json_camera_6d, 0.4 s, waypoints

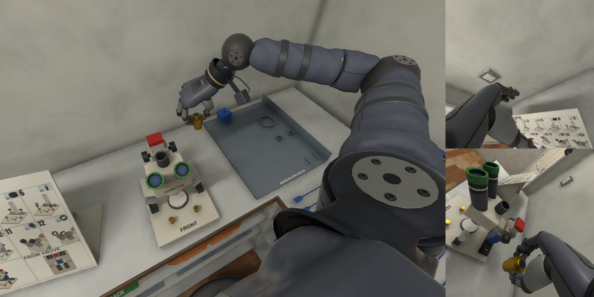R -76 -90 590, -7 43 90, -96 22 -18, 26, tips 15 26 124, 24 66 126, 6 66 125, -10 43 56, -22 41 51. L -475 -8 267, 0 64 77, 65 59 -49, 96, tips 15 12 123, 21 -106 124, 4 -106 125, -13 -107 122, -28 -104 102. Base. Head -40 50. Camera 644, 0 -64 -77
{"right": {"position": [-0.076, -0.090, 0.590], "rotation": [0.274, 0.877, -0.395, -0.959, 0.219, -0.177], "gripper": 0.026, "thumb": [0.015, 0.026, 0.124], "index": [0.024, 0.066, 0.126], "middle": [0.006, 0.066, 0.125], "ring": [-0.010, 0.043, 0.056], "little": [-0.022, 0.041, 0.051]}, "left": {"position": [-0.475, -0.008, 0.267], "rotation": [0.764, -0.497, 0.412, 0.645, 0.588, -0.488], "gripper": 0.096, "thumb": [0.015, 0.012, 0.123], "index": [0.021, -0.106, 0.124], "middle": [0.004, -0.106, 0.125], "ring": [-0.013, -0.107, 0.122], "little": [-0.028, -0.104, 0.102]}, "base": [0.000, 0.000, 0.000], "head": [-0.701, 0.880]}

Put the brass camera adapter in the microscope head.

{"right": {"position": [-0.133, -0.058, 0.483], "rotation": [0.274, 0.874, -0.403, -0.959, 0.218, -0.179], "gripper": 0.011, "thumb": [0.018, 0.053, 0.115], "index": [0.022, 0.052, 0.121], "middle": [0.005, 0.053, 0.120], "ring": [-0.010, 0.044, 0.056], "little": [-0.022, 0.041, 0.051]}, "left": {"position": [-0.476, -0.008, 0.266], "rotation": [0.764, -0.497, 0.411, 0.645, 0.588, -0.487], "gripper": 0.096, "thumb": [0.015, 0.012, 0.123], "index": [0.021, -0.106, 0.124], "middle": [0.004, -0.106, 0.125], "ring": [-0.013, -0.107, 0.122], "little": [-0.028, -0.104, 0.102]}, "base": [0.000, 0.000, 0.000], "head": [-0.700, 0.877]}
